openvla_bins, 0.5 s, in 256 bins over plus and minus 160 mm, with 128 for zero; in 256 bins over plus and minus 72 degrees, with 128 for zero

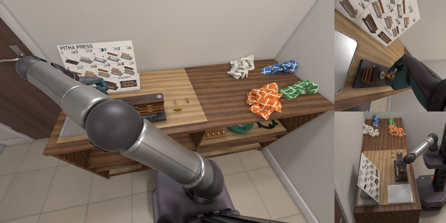R -295 -63 569, 39 68 62, 27 -72 63, 4, tips 15 33 124, 15 61 126, 6 43 69, -10 41 61, -22 40 55. Base. Camera 599, 0 -61 -79

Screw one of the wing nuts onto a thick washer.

128 132 133 128 128 128 0 128 128 128 128 128 128 128 128 128 128 128 128 128 128 128 128 128 128
